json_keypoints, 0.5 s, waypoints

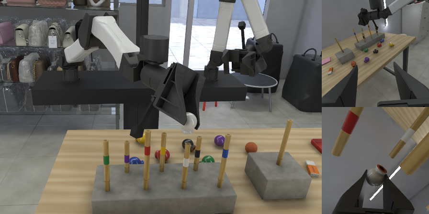R 742 4 1007, 94 35 1, -30 83 -47, 33. L 248 306 1002, 72 -66 -21, -68 -72 -11, 75. Camera 1199 -141 1252, -89 18 -41, 17 98 5
{"right": {"points": [629.3, -38.5, 1005.3, 749.7, -18.2, 1019.4, 733.5, 25.8, 994.5]}, "left": {"points": [160.6, 384.6, 1027.0, 215.0, 271.6, 996.5, 280.1, 339.9, 1007.4]}}

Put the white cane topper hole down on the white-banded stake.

{"right": {"points": [630.7, -37.8, 990.2, 749.7, -13.4, 1001.2, 736.4, 22.3, 981.0]}}
